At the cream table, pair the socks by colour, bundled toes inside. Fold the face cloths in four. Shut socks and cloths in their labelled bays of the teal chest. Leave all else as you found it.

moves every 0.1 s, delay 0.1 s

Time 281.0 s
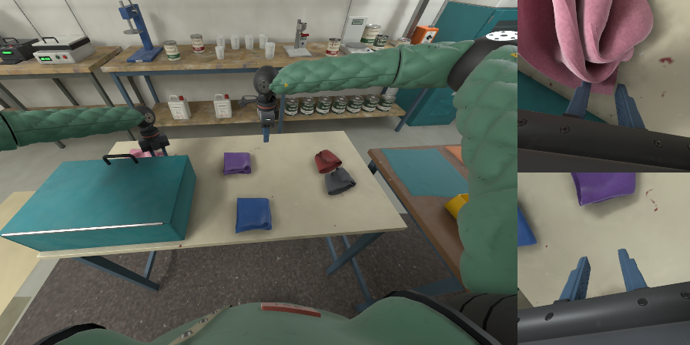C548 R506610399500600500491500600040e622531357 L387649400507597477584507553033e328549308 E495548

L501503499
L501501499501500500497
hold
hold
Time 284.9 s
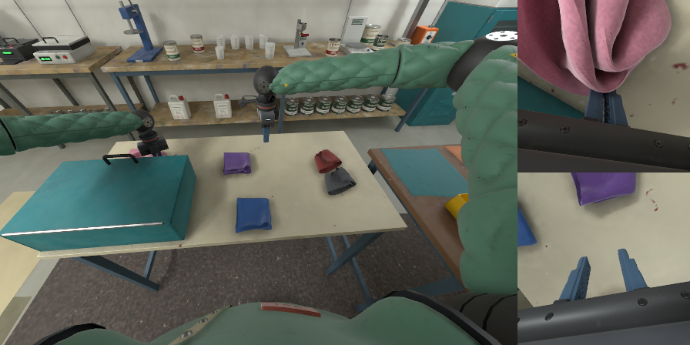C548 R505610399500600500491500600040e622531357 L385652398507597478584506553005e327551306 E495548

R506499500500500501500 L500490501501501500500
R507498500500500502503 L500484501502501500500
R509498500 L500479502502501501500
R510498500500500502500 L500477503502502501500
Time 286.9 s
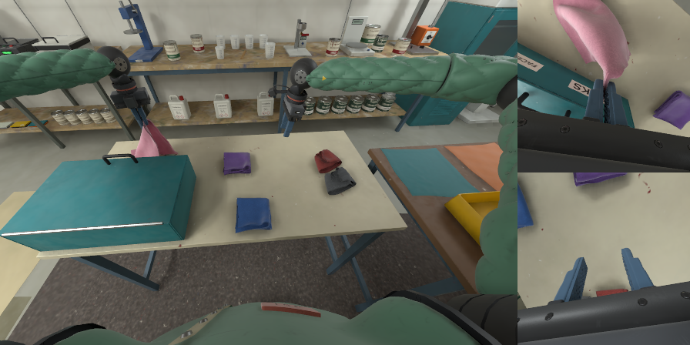C548 R525605402482598498490500600049e645536342 L384599408501600495593501537004e324531300 E495548

R513498501499499504500e508502493 L503469505503506500500
R513497502500499504500 L504468505503507500500
R512497502500500505503 L505468503502509500500e505487504
R513497501500500505500 L506466503501511500500
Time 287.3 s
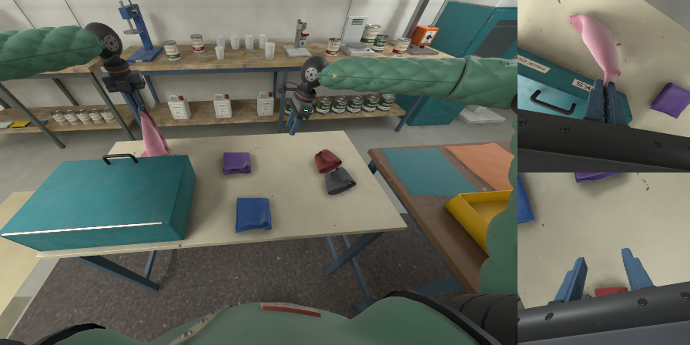C548 R531604403476597497489500599049e650537337 L385585411500600499596500529004e325527300 E495548

R514497501499500505500 L508463503500513500500
R513497501499499505500 L511465503499513501500
R513497502499499506500 L513464504500514501500e512485512
R512497502500500506500 L514466504500513500500e512485511
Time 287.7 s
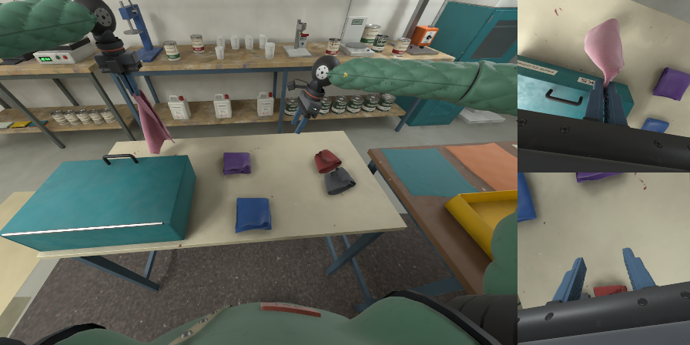C548 R536602404469595496489501599052e655540333 L388571413500600499599500512004e327521302 E495548

R513497502500500505500 L514469503500513500500e511487510
R512496501500499505503 L516472502500513500500
R511496501499499505500 L517477502500513500500
R510497501499500505504 L518481503500514500500
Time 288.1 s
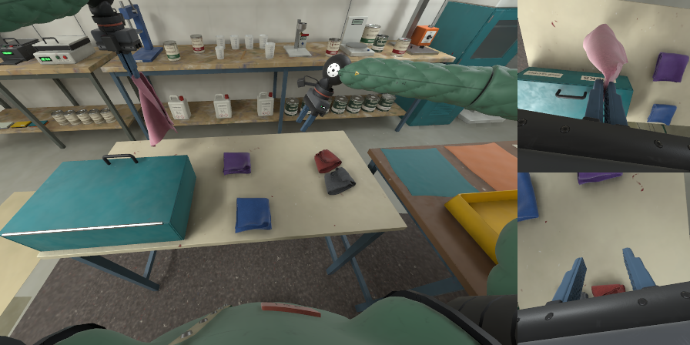C548 R541601405461592495488500599052e660542328 L394557414500600500600500493004e331515306 E495548

R509497501499500505500 L520486503500515500500
R509497501500500505500 L522492501500515500500
R509496501500500505500 L527494500500516500500e514495515
R508496500500499505500 L531494500500516500500e516493516
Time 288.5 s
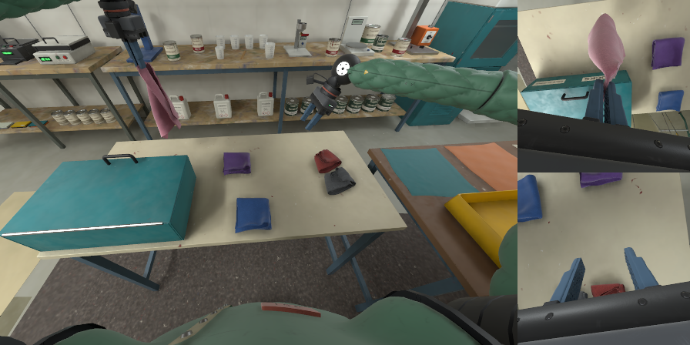C548 R545599406454589494488500599056e663544324 L402551416500600499596500472004e336513310 E495548

R508497500500499505500 L535494500500516500500e518495519
R507497500499500505503 L539495500500516499500e519497520
R507496501499500505500 L541497500500517499500e520496520
R506496501500500505500 L541497499501517500500
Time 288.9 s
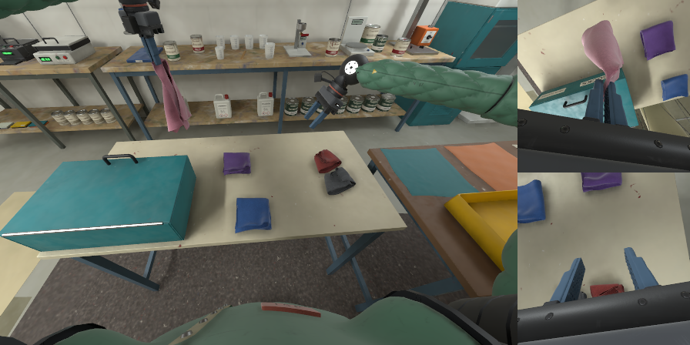C548 R549598406448585493487500599056e666546321 L417548416500600499587500450004e342511317 E495548

R506496501500500505500 L541497498501516500500
R506497500499499505500 L540498497500516500500
R505497500499499505500 L540499497500517499500e523498520
R504497500500500504500 L538499497500516499500e523496518
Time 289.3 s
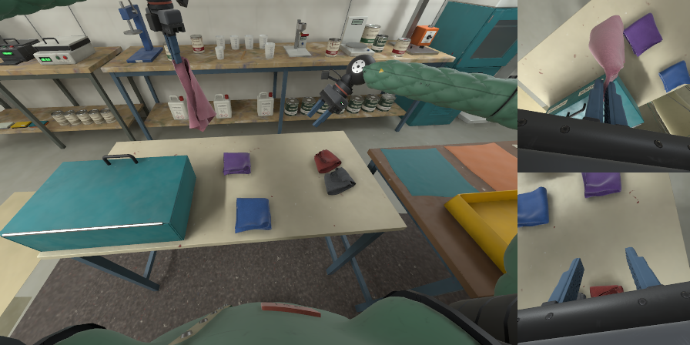C548 R551596407442581492486500599059e668547318 L435547416499600500572500431004e350509324 E495548

R503496500500500504500 L536499495500514500500
R503497499500500505500 L534500494500513500500
R503497499499500505500 L532501493500512499500
R503497500499500504500 L531501492500512499500e519499514
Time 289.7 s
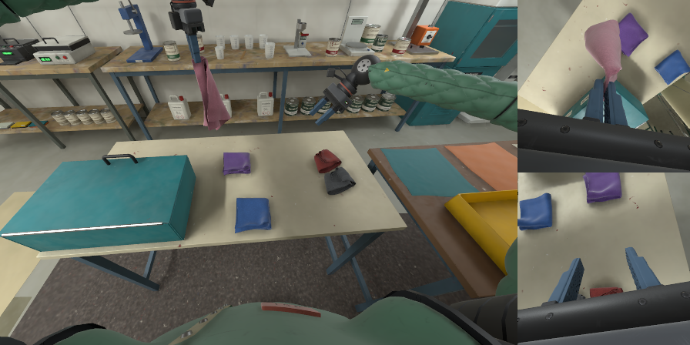C548 R553595407437577492486499599059e669549316 L451547415500600500556500417004e358508330 E495548

R502497500499500504500 L532500490500512500500
R502497500500500505500 L532500488500512500500
R502497500500500505500 L532500487500511500500
R502498500500500505500 L532500487500512500500e519497511
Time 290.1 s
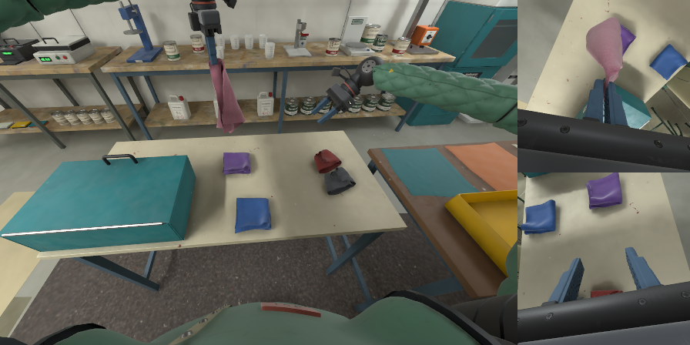C548 R555593408432572491486500599059e670550314 L464547411500600500541500409004e365507335 E495548

R501498499499500505500 L531501486500512499500
R501498499499500504500 L530500484500511499500
R501497499500500504500 L527500485500510500500
R501498499500500504500 L523500487500509500500
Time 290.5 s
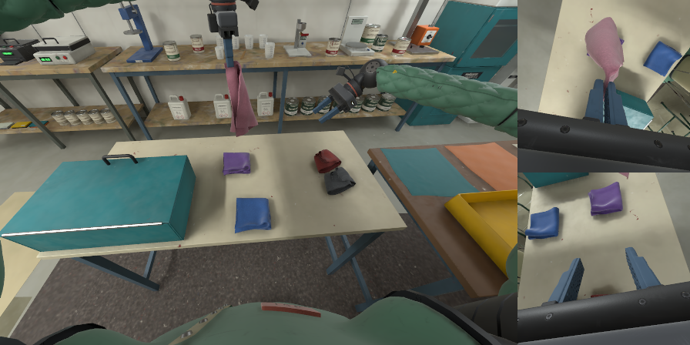C548 R555593408427567490486500599059e671552312 L478547406500600499525500403004e372506339 E495548

R500499499 L517501490500507499500
R499499499499500501500 L512501492500505499500
L505500495500503500500
R499500499500500501500
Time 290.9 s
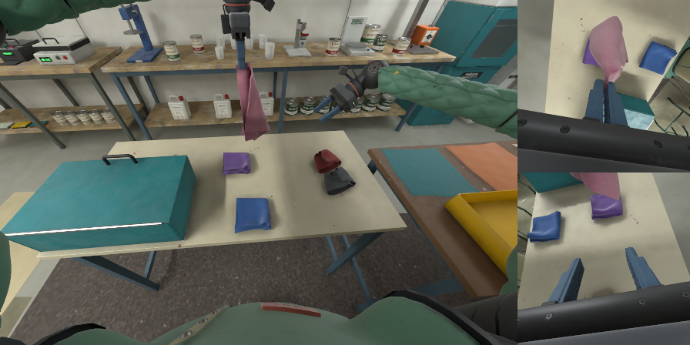C548 R556592408424564490486500599059e671553312 L486547402500600499515499401004e376506342 E495548

hold
hold
hold
hold
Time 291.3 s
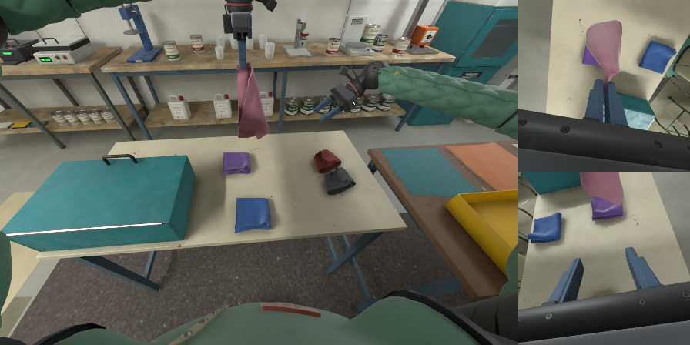C548 R556592408424564490486500599059e672553312 L487547401500600499514499401004e377506342 E495548

R498500498 L498500498
R497500498 L497500498
hold
hold
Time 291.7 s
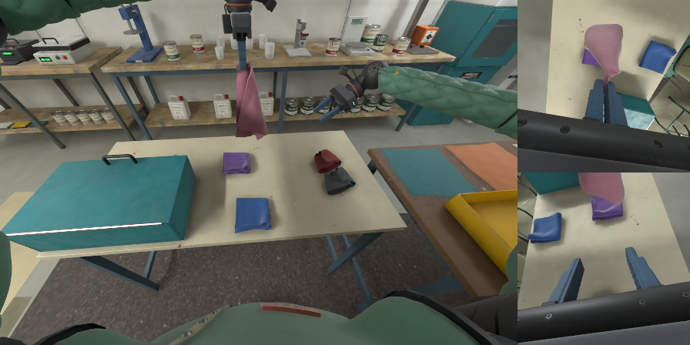C548 R555592408424564490486500599059e671553312 L486547401500600499514500401004e376506342 E495548

hold
hold
hold
R499499499
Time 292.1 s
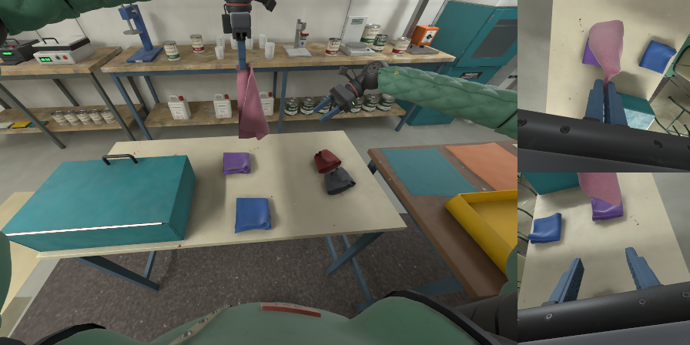C548 R555592408424564490486500599059e671553312 L486547401500600499514499401004e376506342 E495548

hold
hold
hold
hold
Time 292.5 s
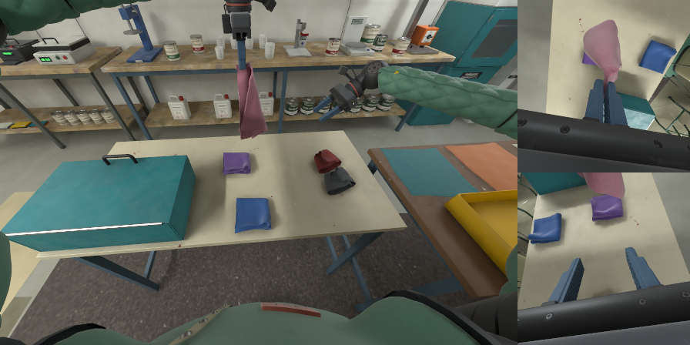C548 R555592408424564490486500599059e671553312 L486547401500600499514499401004e376506342 E495548

hold
hold
hold
hold
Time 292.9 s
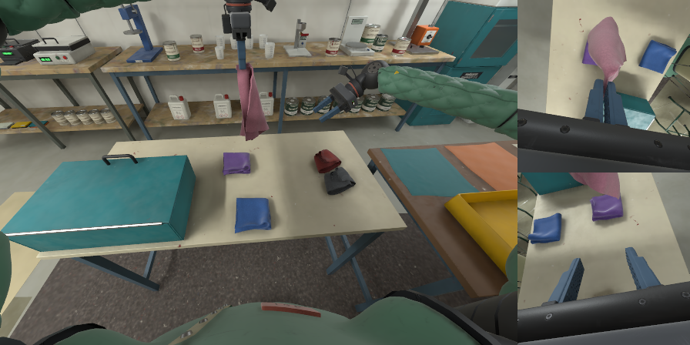C548 R555592408424564490486500599059e671553312 L486547401500600499514499401004e376506342 E495548

hold
hold
hold
hold
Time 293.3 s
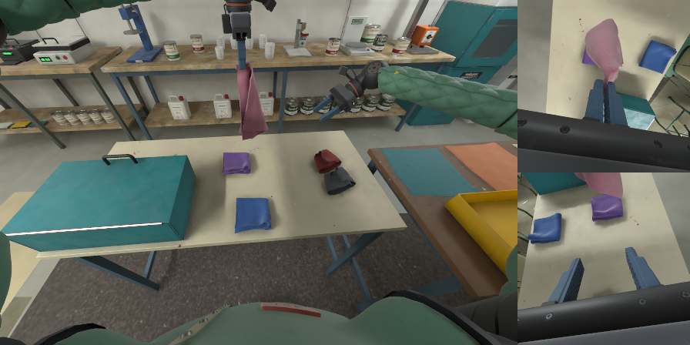C548 R555592408424564490486500599059e671553312 L486547401500600499514499401004e376506342 E495548

hold
hold
hold
hold
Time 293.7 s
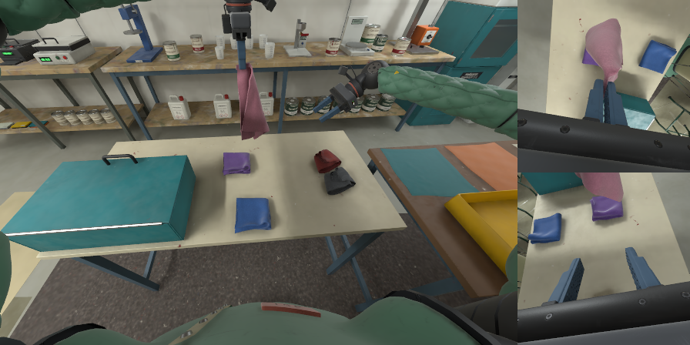C548 R555592408424564490486500599059e671553312 L486547401500600499514499401004e376506342 E495548

hold
hold
hold
hold
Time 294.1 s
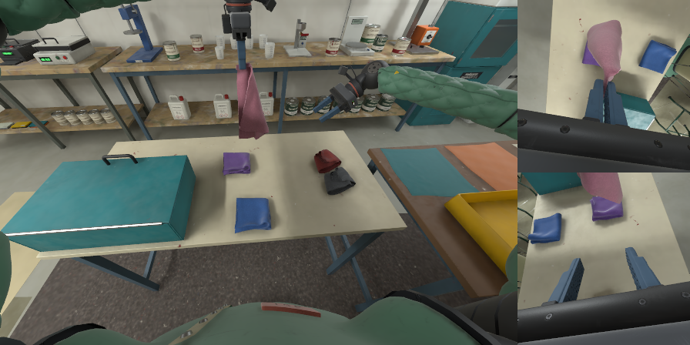C548 R555592408424564490486500599059e671553312 L486547401500600499514499401004e376506342 E495548

hold
hold
hold
hold
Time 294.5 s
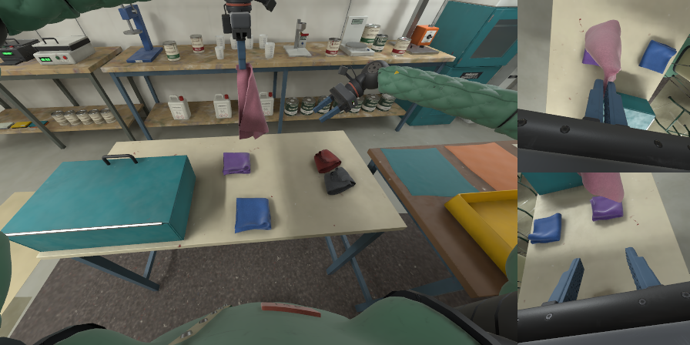C548 R555592408424564490486500599059e671553312 L486547401500600499514499401004e376506342 E495548

hold
hold
hold
hold
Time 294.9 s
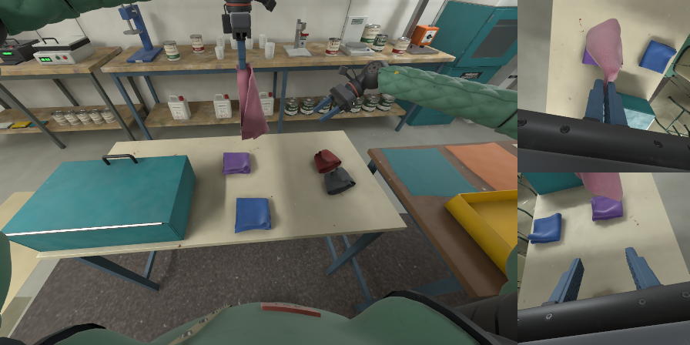C548 R555592408424564490486500599059e671553312 L486547401500600499514499401004e376506342 E495548

hold
hold
hold
hold
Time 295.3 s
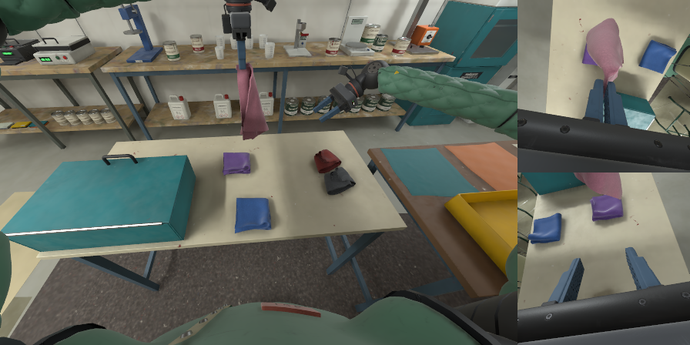C548 R555592408424564490486500599059e671553312 L486547401500600499514499401004e376506342 E495548

hold
hold
hold
hold
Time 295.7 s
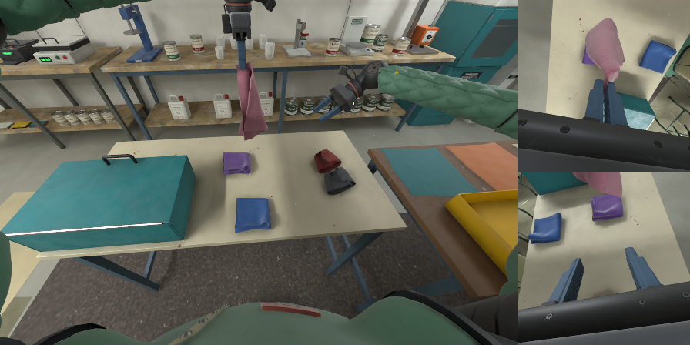C548 R555592408424564490486500599059e671553312 L486547401500600499514500401004e376506342 E495548

hold
R499501499 L499501498500498500500
R498501499500500501500 L500501498500496500500e504497501
R497501499500500502500 L501500498500493500500
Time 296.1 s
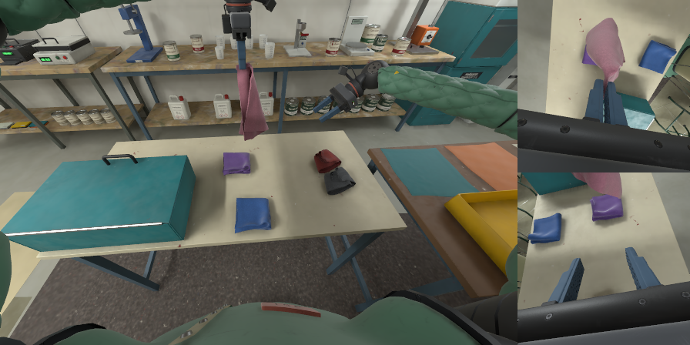C548 R555592408424564490486500599059e671553312 L486547401500600499515499401004e376506342 E495548

R497501499500500503500 L502499499501491500500
R497501500500500503500 L502500499501489500500
R497502500499500504500e498502503 L502500498500487500500
R497502499499500504500 L502500498500486499500
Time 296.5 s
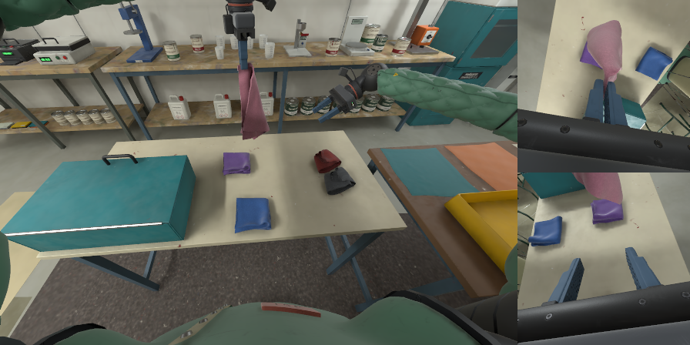C548 R555592409421561489486499599059e671554312 L487547401499600500528500404004e377504341 E495548

R497502499500500504497 L503500498500486499500
R496502499500501504497 L503500497500486500500
R496502499499501504500 L503500498500486500500e506494501
R497501499500500504500 L503500498500486500500
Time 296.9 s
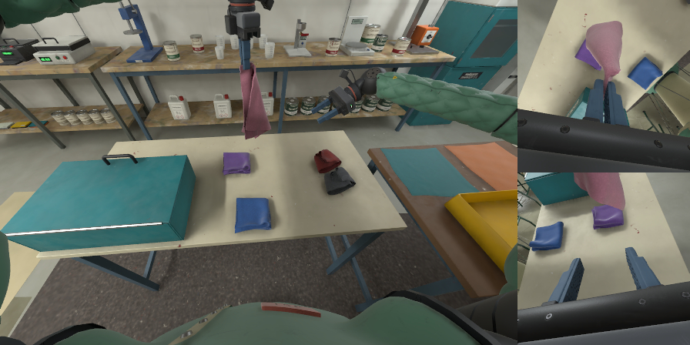C548 R554593409418556489487500599059e671555312 L489547401500600500546500411004e378503341 E495548

R497501499500500504500 L502500498500485500500
R497502500499500504500 L502501498500486500500
R497502500499500504500 L502500498500486500500
R497502500500500505500 L503500498500486500500
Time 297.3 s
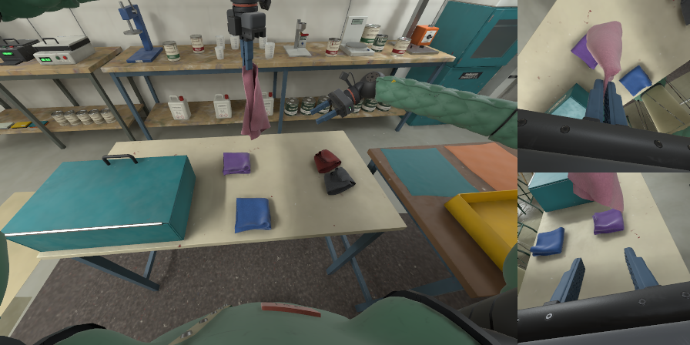C548 R553594409415551489487500599056e671557312 L490547401500600499564500423004e379501341 E495548

R497502499500500505497 L503500498501486500500
R497502499499501504500 L503500498501486500500e505495500
R496501499499501504500 L502500498500486499500
R496502499500500504500 L502500498500486499500
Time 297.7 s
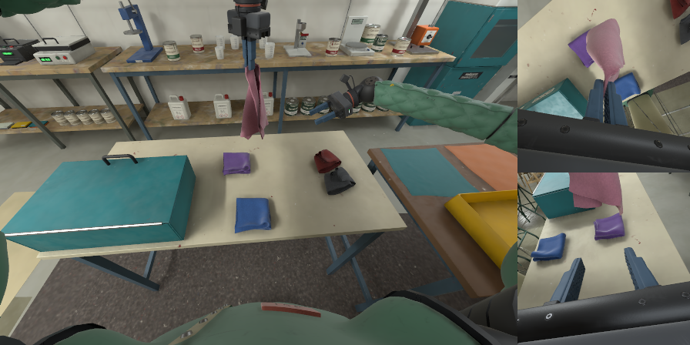C548 R552595409411545489487500599053e671560311 L492547400500600500578500438004e381499341 E495548

R497502500500500504500 L503500498500486500500
R497502500500500504500 L503500498500486500500
R497502499500500504500 L503500498500486500500e507494501
R496501499499500504500 L502500498500486500500
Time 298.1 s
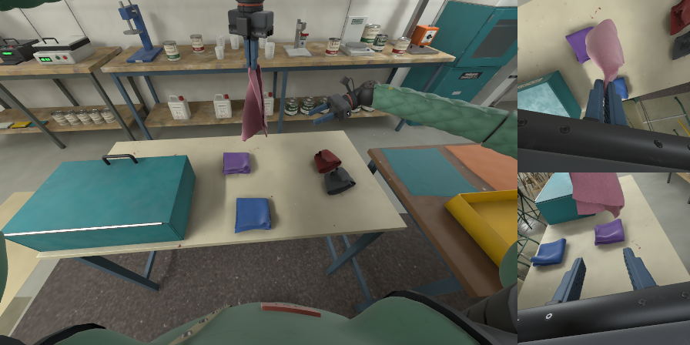C548 R551595410409539489488499599053e671562311 L494547400500600500589500455004e382497341 E495548

R497501499499500504497 L502500498500486500500
R497502499500500504500 L502501499500486500500
R497502500500500504500 L503500499501486500500
R497502500499501504500 L503500498501486500500
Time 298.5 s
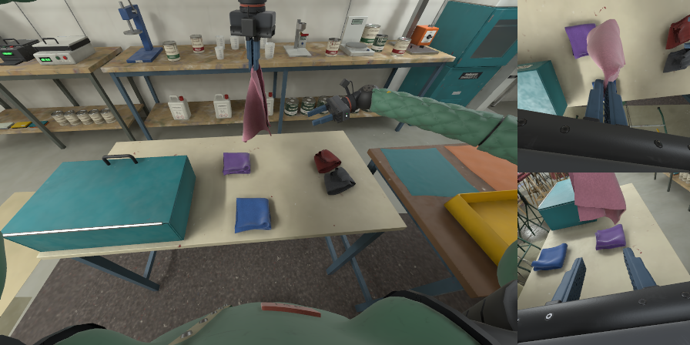C548 R550596410407534489488499599053e671564311 L495547400500600499597500474004e384495341 E495548

R497501500499501504500 L503500497500485499500e506495500
R496501499500500505500 L502500498500485499500
R496502499500500505500 L502499498500486500500
R497502500499500504500 L503500498500486500500
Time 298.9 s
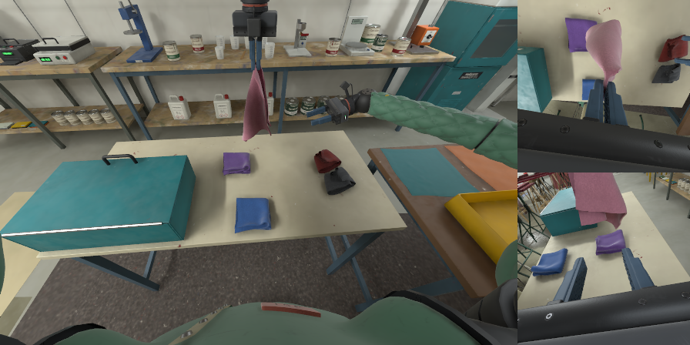C548 R549596410405528489488500599050e670567312 L497547400500600500600500495004e385492340 E495548

R498502500500500504500 L503500498500486500500
R497502499500500504497 L503500499500486500500
R497502499500501504500 L503500498500486500500
R497501499499501504500 L502500498501486500500e507494500
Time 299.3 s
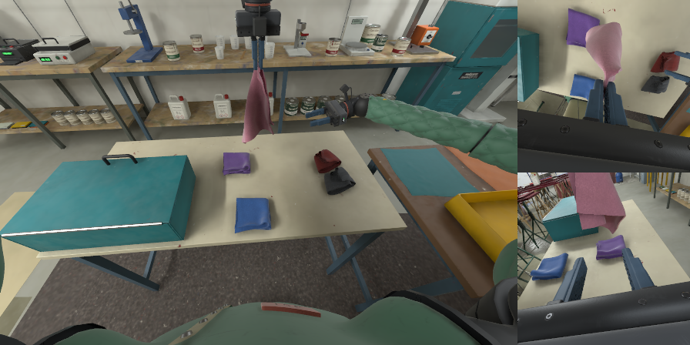C548 R548597410403522489488499599050e670569312 L498547400500600500599500515004e387490340 E495548

R497502499499500504500 L502500498501486500500
R497501499500500504500 L502500498500486500500
R497501500500500504500 L503500499500486500500
R497502500499500504500 L503500499500486499500
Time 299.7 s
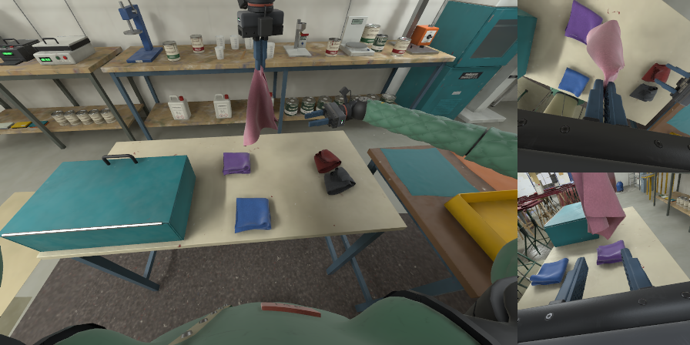C548 R547598411402516489489500599047e669572312 L500547399500600500594500535004e389488339 E495548

R497502500499500504497 L503500498500486499500e507494500
R497502500500500504500 L502501497500486500500
R497501499500500504500 L503499497501486500500
R497502499500500504500 L502500498501487500500
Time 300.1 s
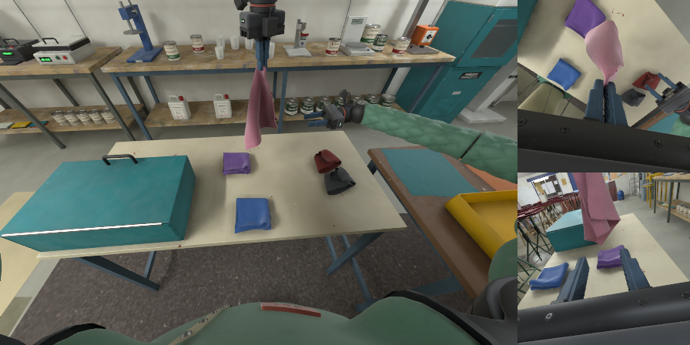C548 R546599411401510489489500599044e668575312 L502547399500600500585500553004e391485338 E495548

R497501499500501504500 L501500499500489500500
L501501499500492500500
R499501499499500502500 L501500498500494500500
R499500499e497499505
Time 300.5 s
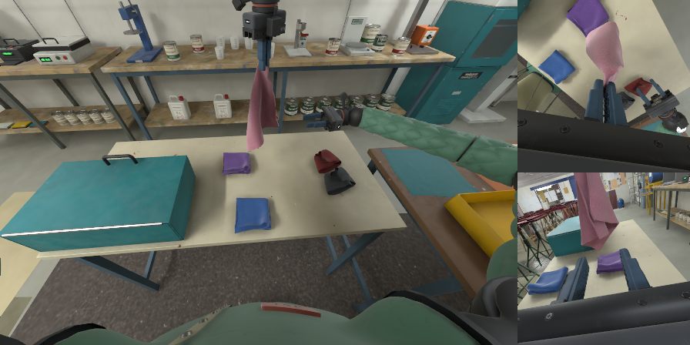C548 R546600411401505490490500599044e668577312 L503547399500600500575500566004e392483338 E495548

Re498498504
L498500499
L498500499500499500500
R499500499
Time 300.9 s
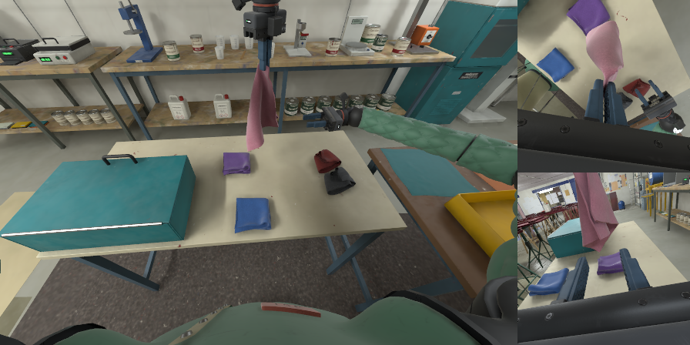C548 R546599411401503489489500599044e668576312 L503547399500600500573500568004e392483338 E495548

hold
hold
hold
hold
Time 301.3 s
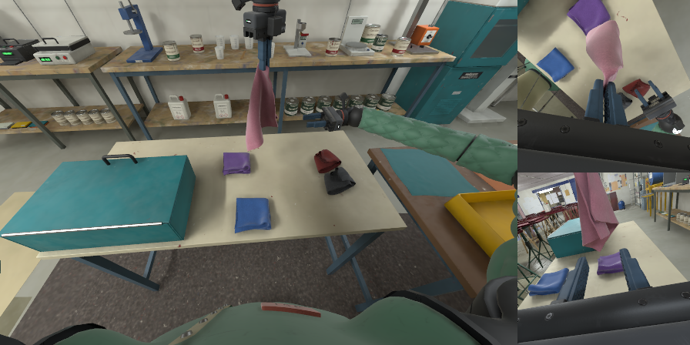C548 R545599411401503489489500599044e668576312 L503547399500600500573500568004e392483338 E495548

hold
hold
hold
hold
hold
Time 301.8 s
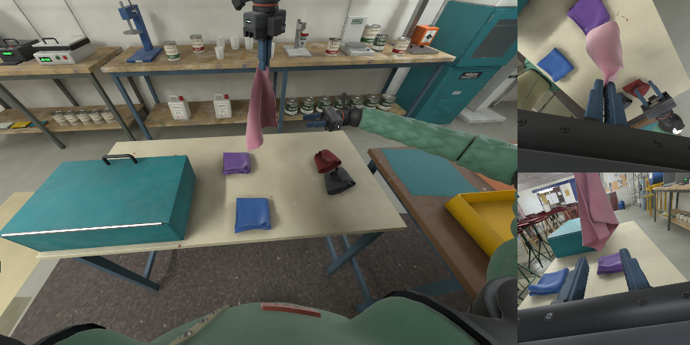C548 R545599411401503489489500599044e668576312 L503547399500600500573500568004e392483338 E495548

hold
hold
hold
hold
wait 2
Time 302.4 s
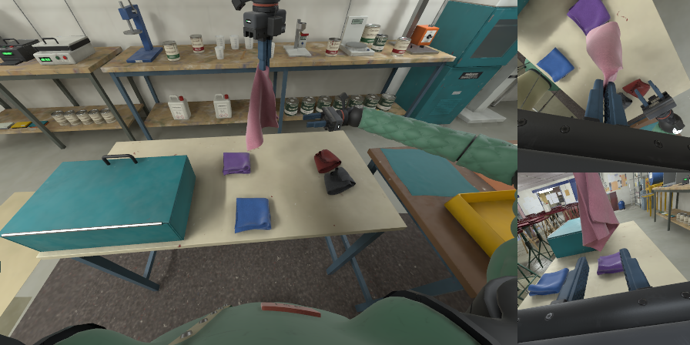C548 R545599411401503489489500599044e668576312 L503547399500600500573500568004e392483338 E495548

hold
hold
hold
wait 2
R495500496500502499500
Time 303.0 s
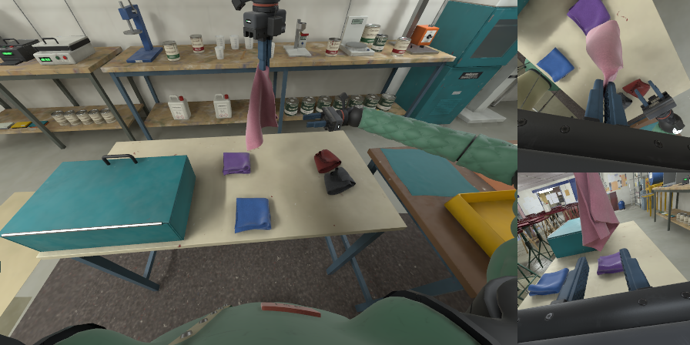C548 R545599411401503489489500599044e668576312 L503547399500600500573500568004e392483338 E495548

R491499493500504499500
R486499490501507499500
R482499489501510499500
R478499487500512498500
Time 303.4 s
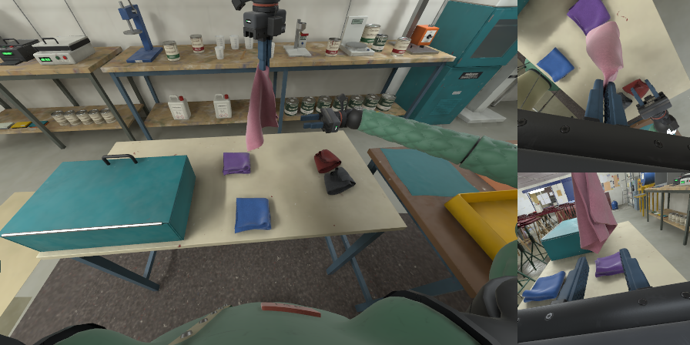C548 R541599409400505497497500600044e669576310 L503547399500600500573500568004e392483338 E495548

R477499487500514498500
R477499489500514498500
R479500492500514498500
R481500494500512499500
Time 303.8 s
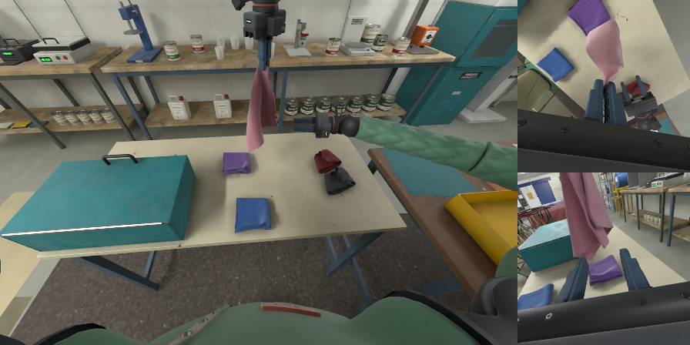C548 R532599404402508516516500599044e672576306 L503547399500600500573500568004e392483338 E495548

R482500496500509499500
R482500497500505499500
R481500498
R482501498
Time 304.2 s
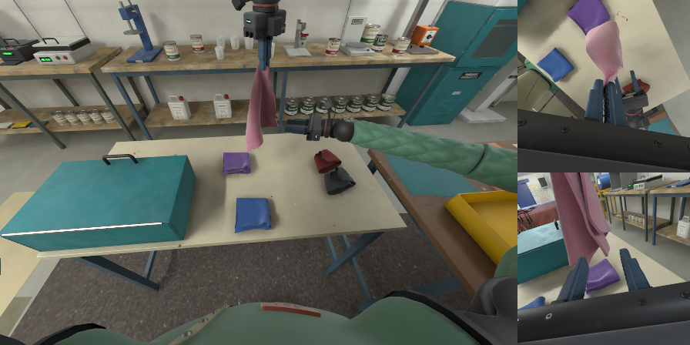C548 R525599403404509527527500596044e672576306 L503547399500600500573500568004e392483338 E495548

R483501499e492500513
R484501500
R485501502
R486502504
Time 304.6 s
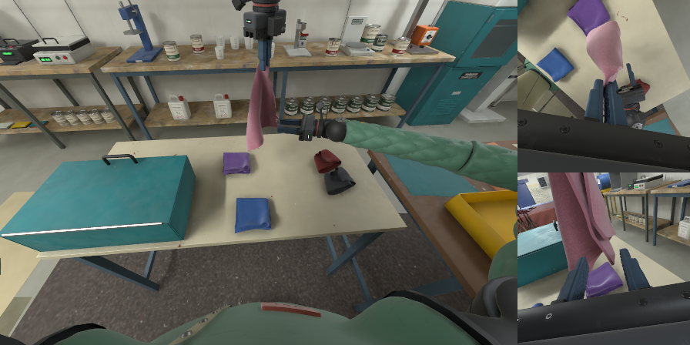C548 R518599404404509527527500596044e669577311 L503547399500600500573500568004e392483338 E495548

R486502506
R488502507
R490502506
R493501505
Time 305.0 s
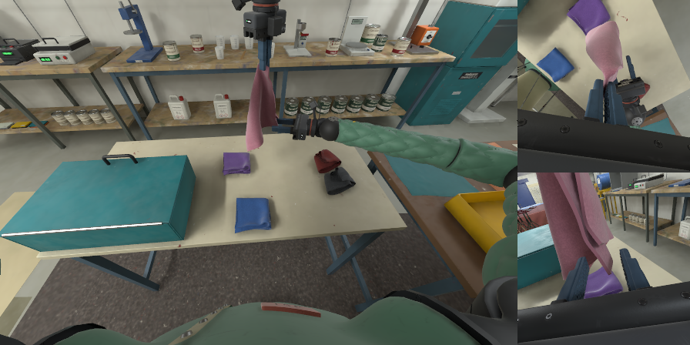C548 R513600406404509527527500596044e665578315 L503547399500600500573500568004e393483338 E495548

R496501504
hold
R498500500
hold
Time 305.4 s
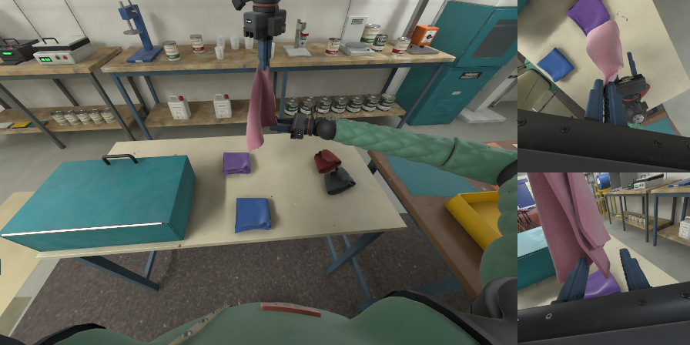C548 R512600408404509527527500596044e663579318 L503547399500600500573500568004e393483338 E495548

hold
R499500499500500500478
hold
hold
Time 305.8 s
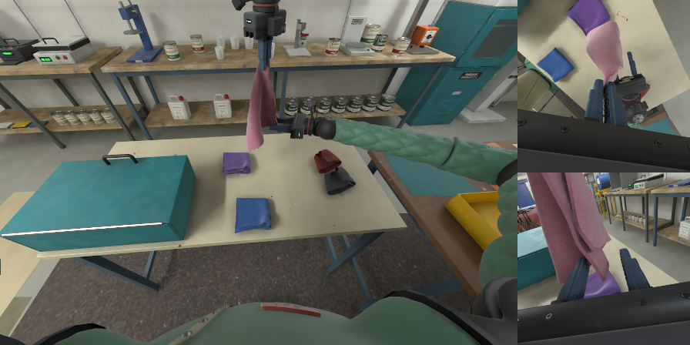C548 R511600408404509527527500596044e663579318 L503547399500600500573500568004e393483338 E495548

hold
hold
hold
R499500499500500500478
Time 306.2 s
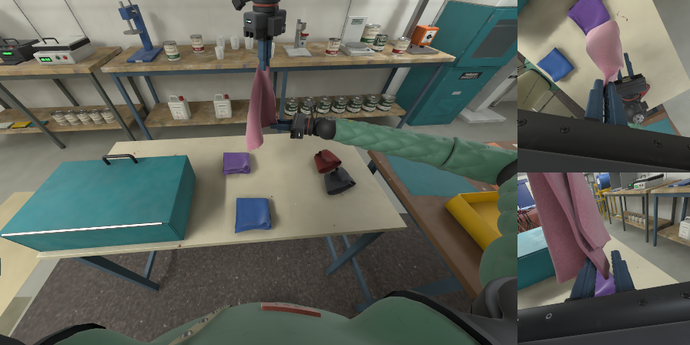C548 R511600408404509527527500596022e663579318 L503547399500600500573500568004e393483338 E495548

hold
hold
hold
hold
